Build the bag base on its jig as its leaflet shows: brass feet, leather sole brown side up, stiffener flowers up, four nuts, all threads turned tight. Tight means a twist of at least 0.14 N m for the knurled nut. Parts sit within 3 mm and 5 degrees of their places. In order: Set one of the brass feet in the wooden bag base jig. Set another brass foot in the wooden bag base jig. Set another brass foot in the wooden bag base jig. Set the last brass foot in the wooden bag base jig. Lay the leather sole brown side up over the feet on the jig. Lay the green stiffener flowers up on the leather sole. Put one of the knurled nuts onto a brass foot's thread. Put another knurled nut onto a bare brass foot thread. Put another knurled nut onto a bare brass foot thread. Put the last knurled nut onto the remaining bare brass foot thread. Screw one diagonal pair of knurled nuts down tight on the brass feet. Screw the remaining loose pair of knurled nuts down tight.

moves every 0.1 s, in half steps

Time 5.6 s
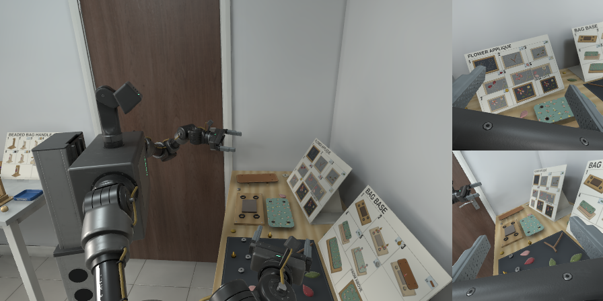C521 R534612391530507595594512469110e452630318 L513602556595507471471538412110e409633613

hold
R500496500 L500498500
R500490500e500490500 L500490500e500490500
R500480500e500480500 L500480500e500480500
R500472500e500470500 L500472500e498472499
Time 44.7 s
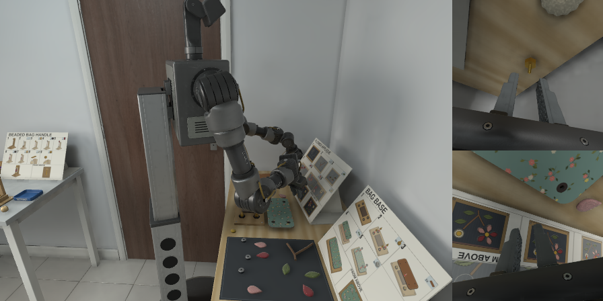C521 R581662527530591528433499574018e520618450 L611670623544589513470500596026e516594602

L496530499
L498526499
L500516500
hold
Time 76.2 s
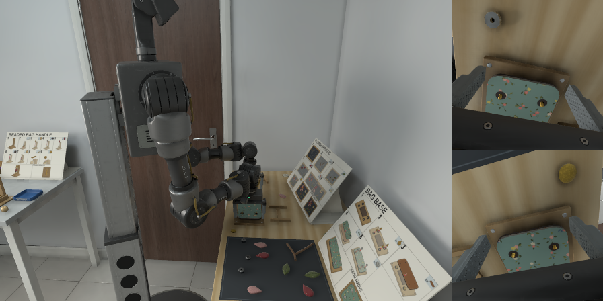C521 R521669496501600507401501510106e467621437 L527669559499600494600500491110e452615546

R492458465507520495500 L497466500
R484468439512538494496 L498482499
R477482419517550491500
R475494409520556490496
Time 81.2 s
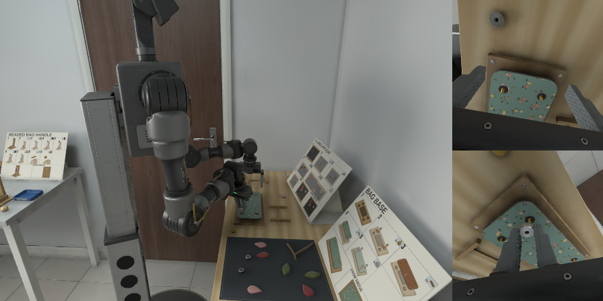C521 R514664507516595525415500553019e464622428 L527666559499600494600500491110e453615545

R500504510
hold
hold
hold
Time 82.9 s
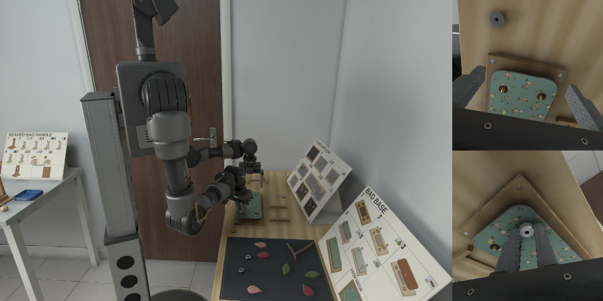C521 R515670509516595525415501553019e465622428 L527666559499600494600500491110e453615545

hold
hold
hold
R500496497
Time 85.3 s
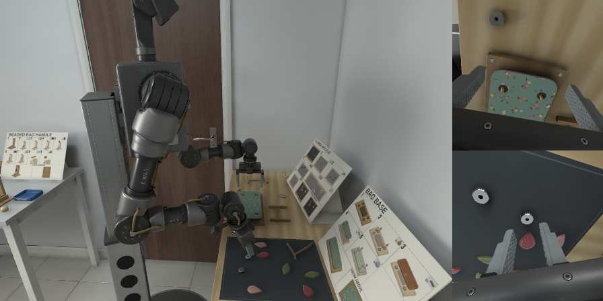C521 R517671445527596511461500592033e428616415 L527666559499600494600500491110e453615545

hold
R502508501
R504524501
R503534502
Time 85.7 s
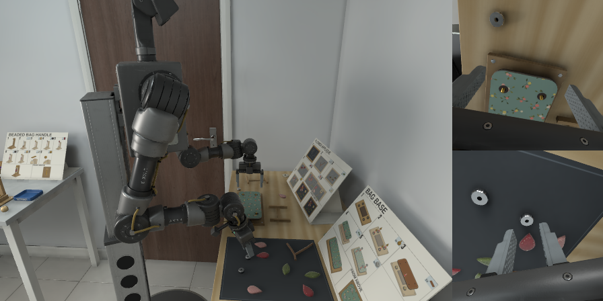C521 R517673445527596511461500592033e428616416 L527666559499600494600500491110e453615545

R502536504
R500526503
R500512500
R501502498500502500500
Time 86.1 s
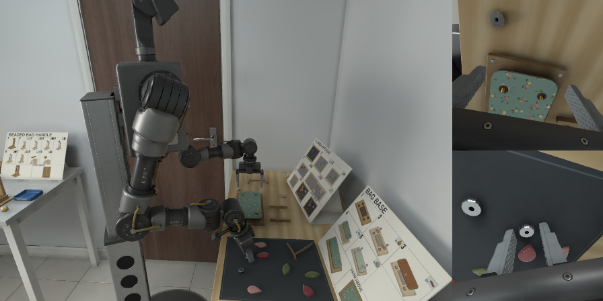C521 R517678445527596511461500592033e428616418 L527666559499600494600500491110e453615545

R500500500500502500467
hold
hold
hold
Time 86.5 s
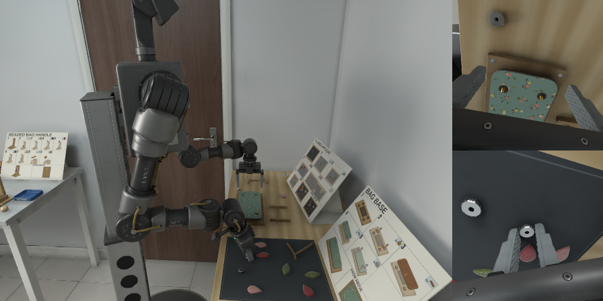C521 R517678445527596511462500593018e428616418 L527666559499600494600500491110e453615545

hold
hold
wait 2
R500478500
R500454500
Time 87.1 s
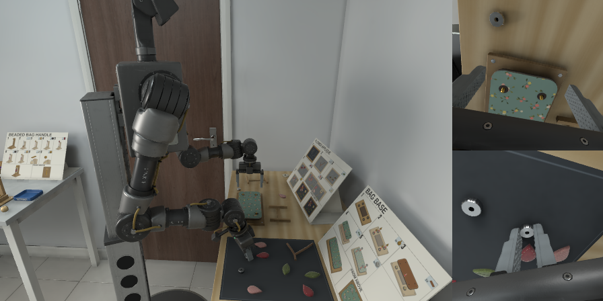C521 R517677445527596511462500593018e428616417 L527666559499600494600500491110e453615545

R504430508500498500500
R505426522499494502500
R512444555499486502500
R519472586499480502500
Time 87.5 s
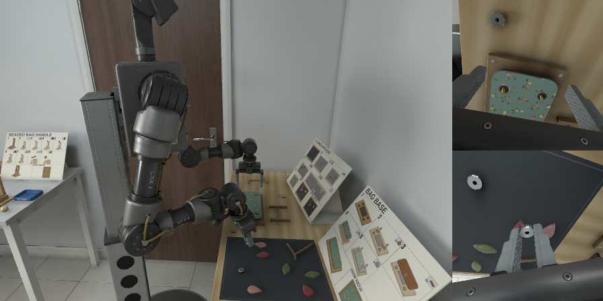C521 R518664450527596511458501591018e440617401 L527666559499600494600500491110e453615545

R523492610500476503500
R524498618500474503500
R522498621502474501500
R523498617501474498500
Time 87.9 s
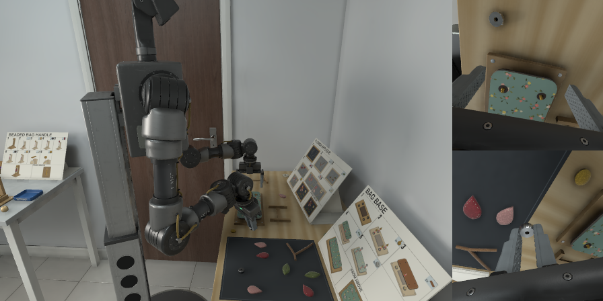C521 R523663472523596515444501583018e457621408 L527666559499600494600500491110e453615545

R523498610503474500500
R525500611502474501500
R524500608502476501500
R522500604501476498500
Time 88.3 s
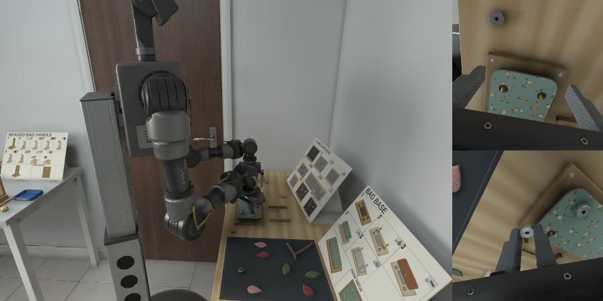C521 R528663494520596520430500572018e467622425 L527666559499600494600500491110e453615545

R517506582501482498500
R511512554501488498500
R505510522
hold
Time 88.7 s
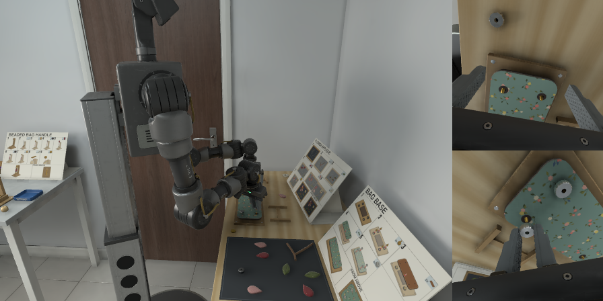C521 R531665506519596522423500564018e471621435 L527666559499600494600500491110e453615545

R500500500500500500500
hold
hold
R503508500
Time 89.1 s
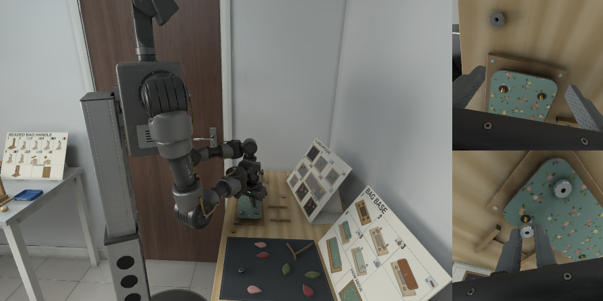C521 R531665507519596522423500564018e471621435 L527666559499600494600500491110e453615545

R503518500
R502522501
R500520503
R500514503
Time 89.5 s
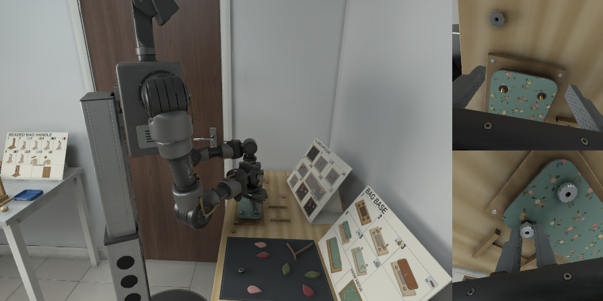C521 R531668507519596522423500564018e471620436 L527666559499600494600500491110e453615545

R500512500
hold
hold
hold
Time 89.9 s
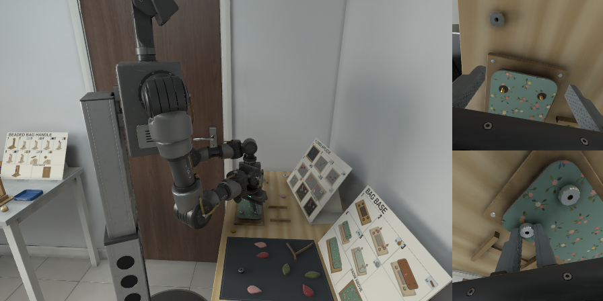C521 R531670507519596522423500564018e470621436 L527666559499600494600500491110e453615545

R500502500500500500512
R500500500
hold
hold
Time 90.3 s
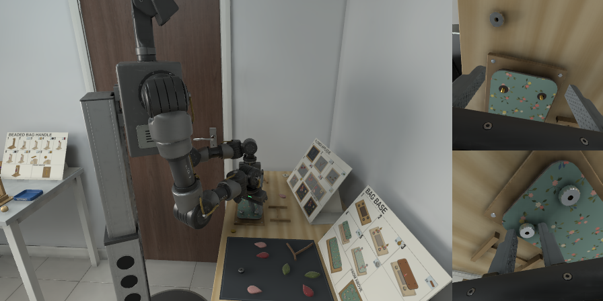C521 R531670507519596522423500564030e470621436 L527666559499600494600500491110e453615545

R500488500
R500470497
R495460478502502497500
R485466445506506489500
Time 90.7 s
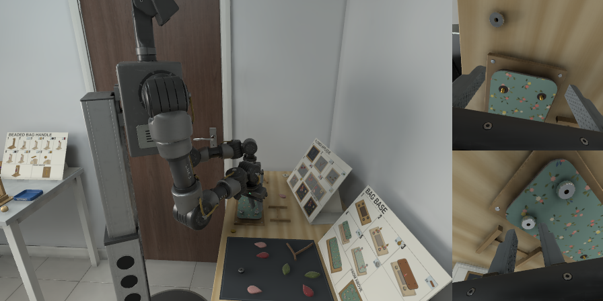C521 R531665504520595523424501565030e470621434 L527666559499600494600500491110e453615545

R476476415507510485500
R472484399508510483500
R473488395508510486503
R470492395507510488500
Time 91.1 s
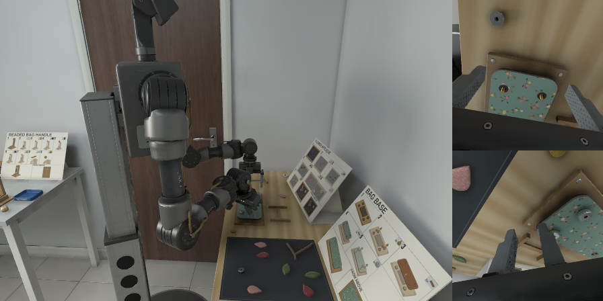C521 R525661485532591526429504570030e463621412 L527666559499600494600500491110e453615545

R472494397506510489500
R470498395506510492500
R472500397507510495500
R470500395505510497500
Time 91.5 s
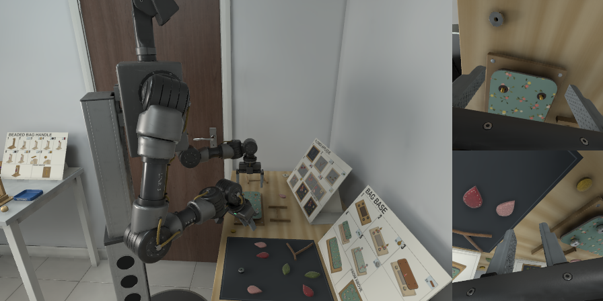C521 R519661464538588528434505575033e444617397 L527666559499600494600500491110e453615545

R473500392502510497500e434462432
R473502392502510501500e470456405
R473504392502510504500e497448391
R473504392501510508500e509442388
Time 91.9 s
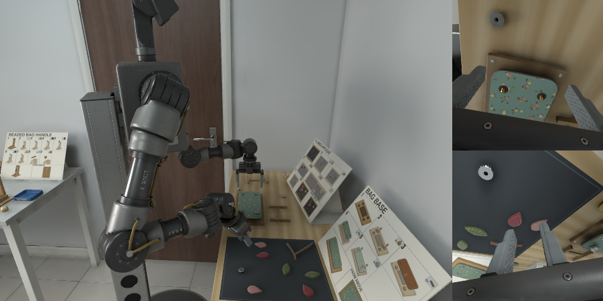C521 R514661443539588526440503580033e435609380 L527666559499600494600500491110e453615545

R474514403501508508500
R480530428499506507500
R486544456499504504500
R493548479
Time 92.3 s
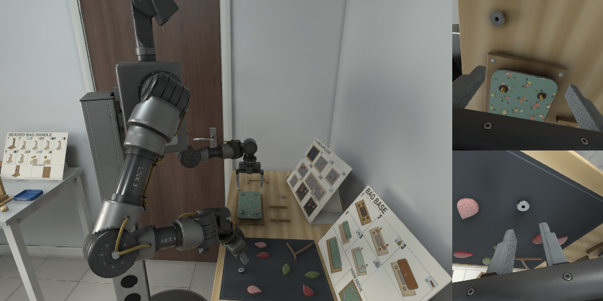C521 R510667429537590525443500582033e434601368 L527666559499600494600500491110e453615545

R497538495
R498520499
hold
R500500500
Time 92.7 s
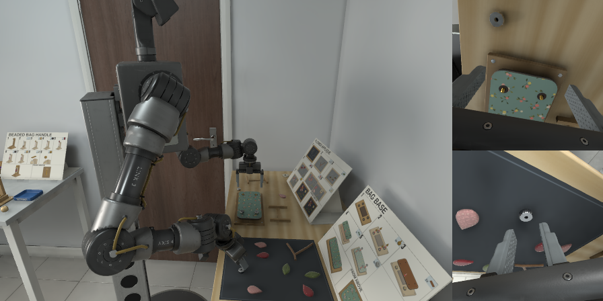C521 R510671429537590525443501582033e432601370 L527666559499600494600500491110e453615545

hold
hold
hold
R503514502502500501500
R505528504
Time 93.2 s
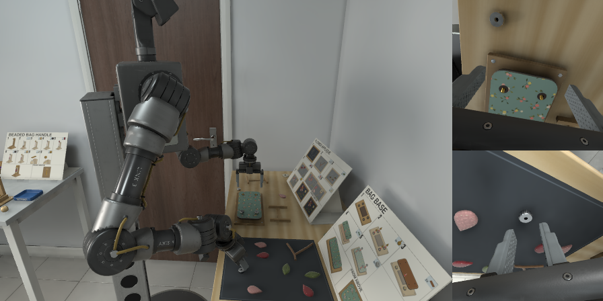C521 R510672430536590525443500582033e432602370 L527666559499600494600500491110e453615545

R505536504
R503530502
R500520500
hold
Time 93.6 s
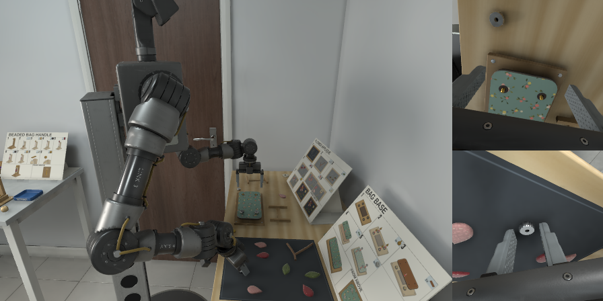C521 R511678430536590525443500582033e432604373 L527666559499600494600500491110e453615545

hold
R499498502500500500467
hold
hold
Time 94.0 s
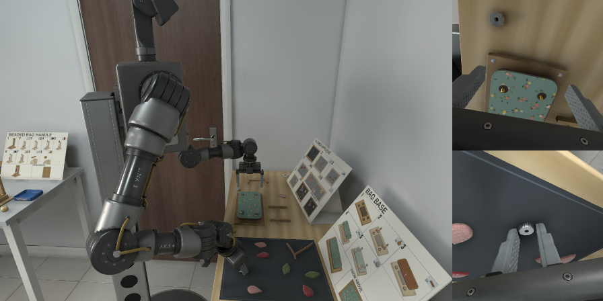C521 R510678430536590525443500582019e432604373 L527666559499600494600500491110e453615545

R500500500
hold
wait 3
R500478500
R502456501
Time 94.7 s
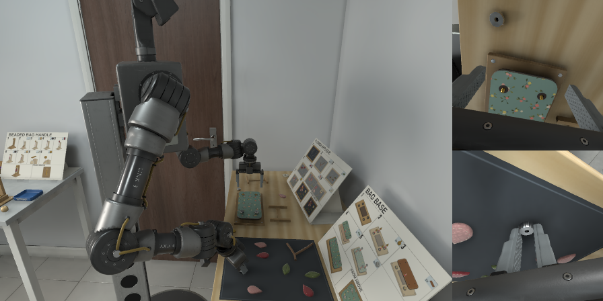C521 R510676430536590525443500582018e432603373 L527666559499600494600500491110e453615545

R501432511
R506426528500496500500
R513444561500490500500
R520474592499486502500
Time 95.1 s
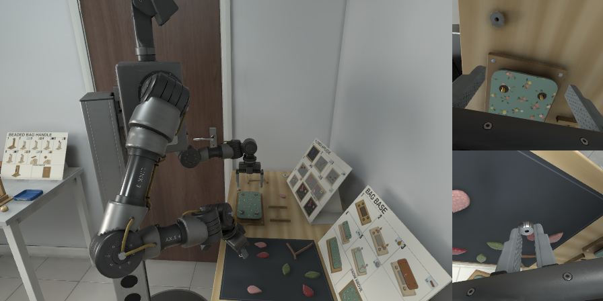C521 R511664433536590526442500581018e438603370 L527666559499600494600500491110e453615545

R522492611499482502500
R522498614499482502500
R522500614500482503500
R521500616500482503500
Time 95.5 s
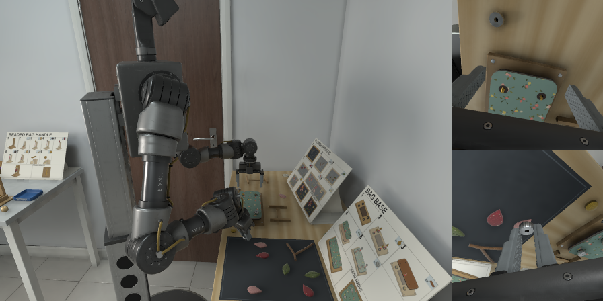C521 R516663458531590530432500573018e452614384 L527666559499600494600500491110e453615545

R521500613499482502500
R519500614499482502500
R522500614500482500500
R521500616500482500500
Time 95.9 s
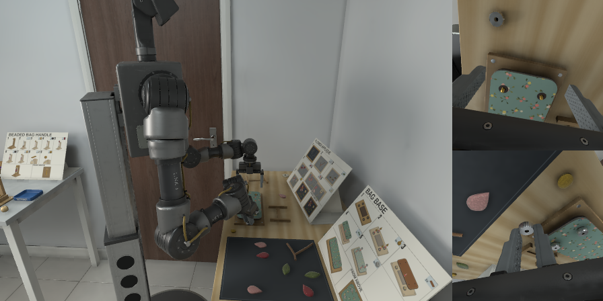C521 R521662480527591533423500564018e465620404 L527666559499600494600500491110e453615545

R522500614500482500500
R522498614502482501500
R522498614502482501500
R521498613503482500500
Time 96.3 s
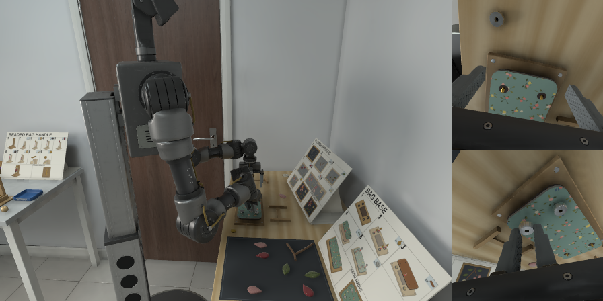C521 R525663500523591535417500555018e477621421 L527666559499600494600500491110e453615545

R521498613501482498500
R522498611501482498500
R522498614503482500500
R522500611503484500500
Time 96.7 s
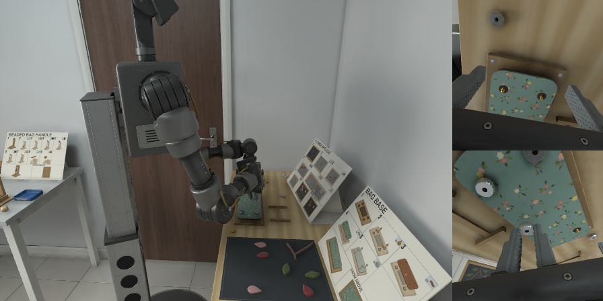C521 R530663526518590539410500543018e490616437 L527666559499600494600500491110e453615545

R520498610503484500500
R519500602503484500500
R515508578503488500500
R510518551501492498500
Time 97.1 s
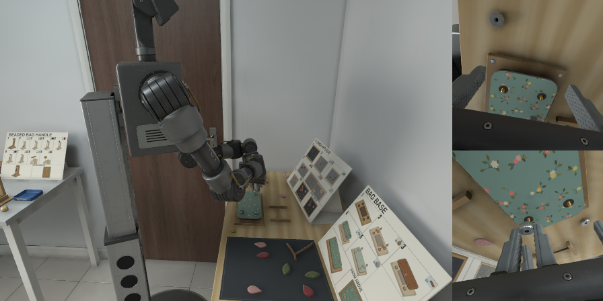C521 R534663546514590542406499533018e500608453 L527666559499600494600500491110e453615545

R505516522
hold
hold
hold
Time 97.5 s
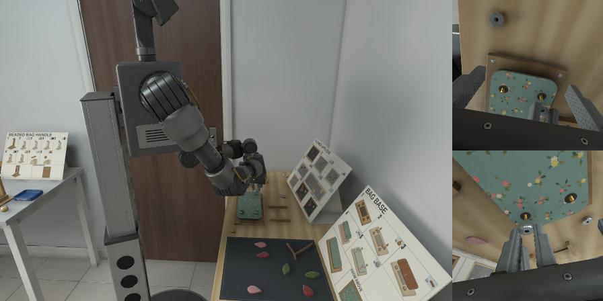C521 R535665549514590542405500531018e501606456 L527666559499600494600500491110e453615545

hold
R499508502
R499516502
R499518502
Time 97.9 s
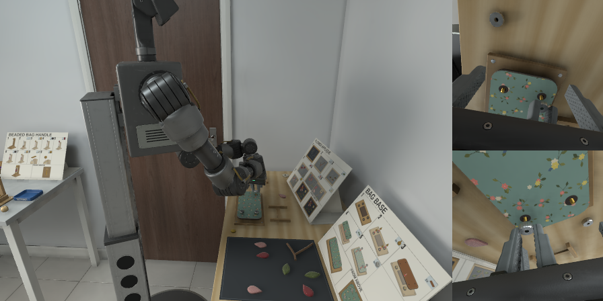C521 R534667549514590542405500532018e501606456 L527666559499600494600500491110e453615545

R500516500
R498512499
R498510499
R498510499
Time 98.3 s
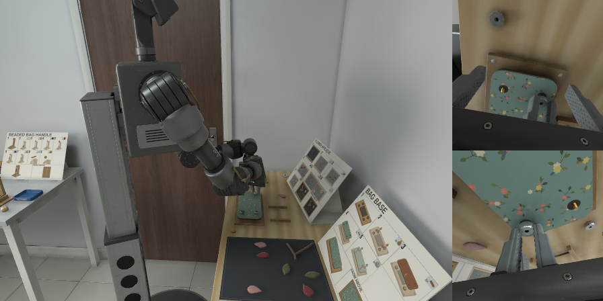C521 R534669550514589543405500532018e501606456 L527666559499600494600500491110e453615545

R498510499499500502500
hold
hold
R498502499
R498494499
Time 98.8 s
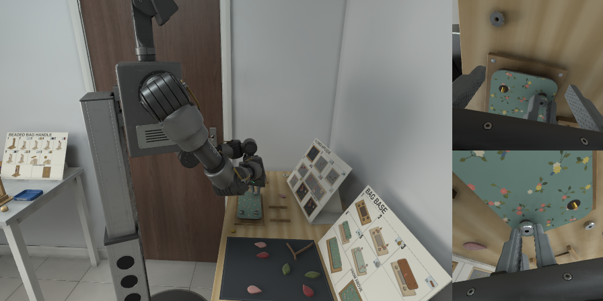C521 R534669549514589543405500532018e501606456 L527666559499600494600500491110e453615545

R500484500
R500478500
hold
R498494499
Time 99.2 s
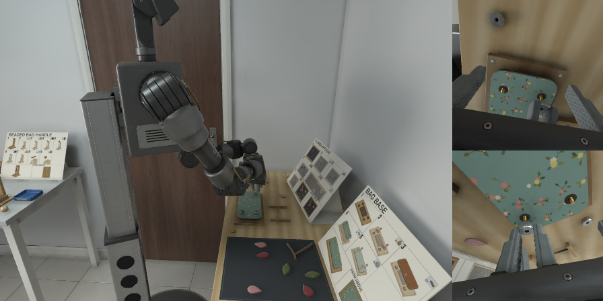C521 R534666549514590542405500532018e501606456 L527666559499600494600500491110e453615545

hold
hold
hold
R500508500
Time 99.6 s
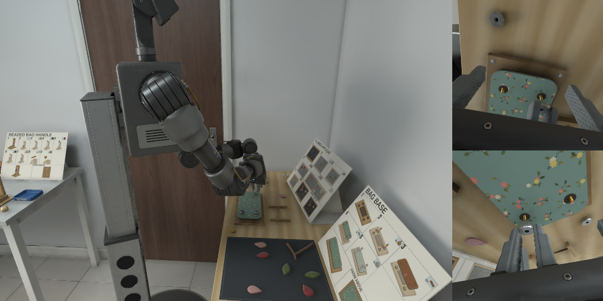C521 R534666549514590542405500532018e501606456 L527666559499600494600500491110e453615545

R500516500
R500518500
R500514500
R500510500
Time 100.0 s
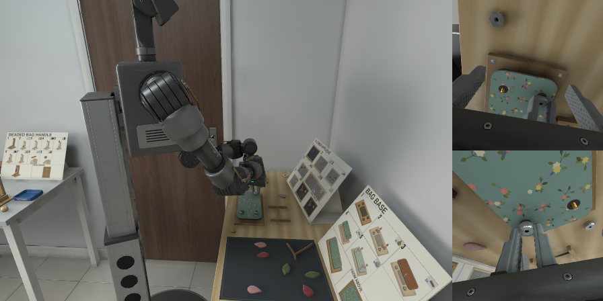C521 R534669550514590542405500532018e501606457 L527666559499600494600500491110e453615545

R500510500
hold
hold
hold
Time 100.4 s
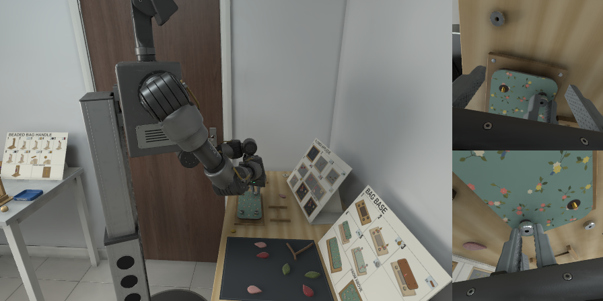C521 R534669550514589543405500532018e501606457 L527666559499600494600500491110e453615545

R501502498 L502500501
R501494498
R501484498
R500478500
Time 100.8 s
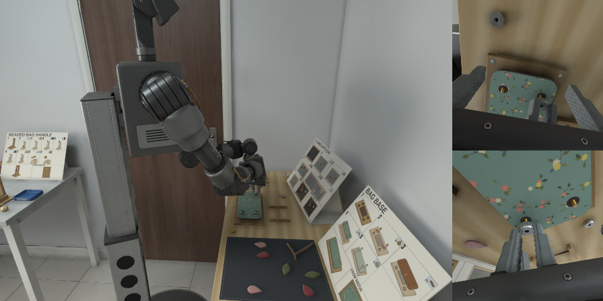C521 R535667550514590542405500532018e501606456 L527666559499600494600500491110e453615545

hold
hold
hold
R500498500
hold
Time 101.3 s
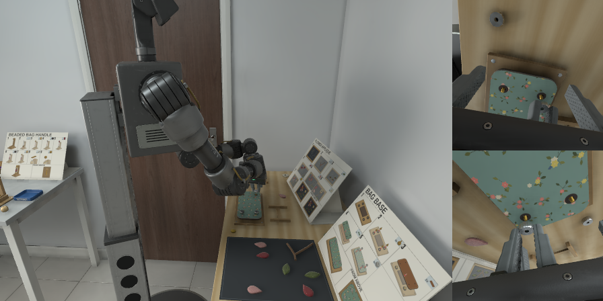C521 R535666549514590542405500532018e501606456 L527666559499600494600500491110e453615545

hold
R499510502
R499520504
R499522504
